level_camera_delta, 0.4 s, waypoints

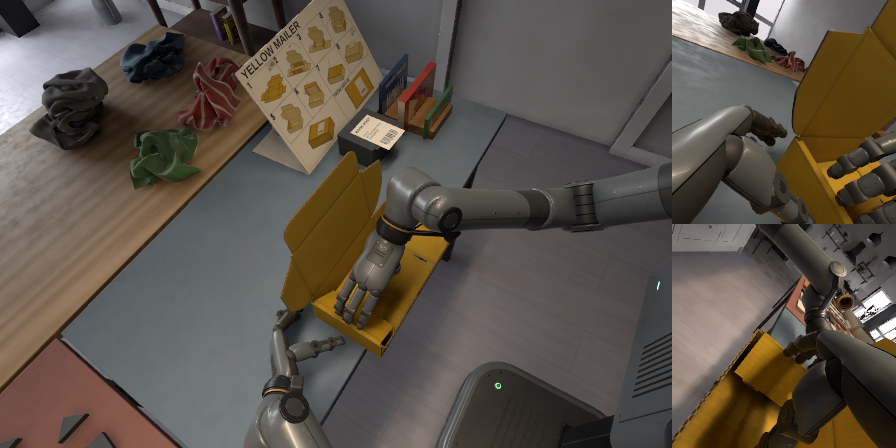R 3 717 303, -15 99 -6, -57 -13 -81, 96, tips 17 -17 120, 29 109 121, 6 114 122, -18 111 119. L -107 740 261, 64 43 63, 72 -7 -69, 94, tips 17 9 123, 29 -102 125, 6 -102 124, -18 -103 121. Base. Camera 794, -8 83 55, 100 10 0

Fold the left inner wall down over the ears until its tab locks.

R502515504505500494500t500500500i499496502m500479504r500501500 L518501503499511500500t500499500i500501500m500500500r500501500 B500500500
